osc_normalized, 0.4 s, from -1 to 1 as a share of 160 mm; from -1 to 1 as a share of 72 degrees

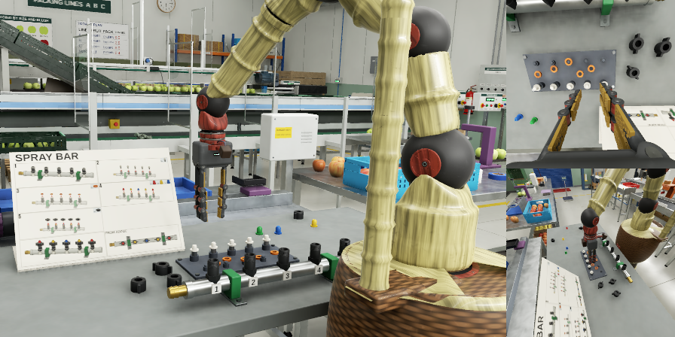R 556 203 988, 0 -1 -100, 1 100 -1, 40. Base. Camera -601 763 1337, 85 -50 -18, -50 -87 4

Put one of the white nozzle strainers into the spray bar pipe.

[0.022, 0.216, -0.190, 0.000, 0.000, 0.000, 0.69, 0.000, 0.000, 0.000]
